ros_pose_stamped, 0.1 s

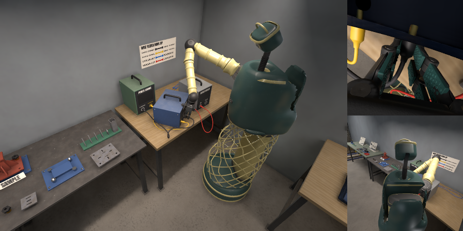R 515 -151 72, 15 -6 -99, -35 -94 0, 24. Base. Camera 694 1094 1124, -3 -77 -64, -100 3 1
pose: {position: {x: 0.5147, y: -0.1514, z: 0.0724}, orientation: {x: 0.981, y: -0.177, z: 0.080, w: 0.014}}
gripper: {position: 0.0236}
base: {forward: 0.0000, left: 0.0000, turn_left: 0.000}

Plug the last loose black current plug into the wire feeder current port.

pose: {position: {x: 0.5233, y: -0.1549, z: 0.0722}, orientation: {x: 0.980, y: -0.177, z: 0.085, w: 0.015}}
gripper: {position: 0.0000}
base: {forward: 0.0001, left: 0.0000, turn_left: 0.000}
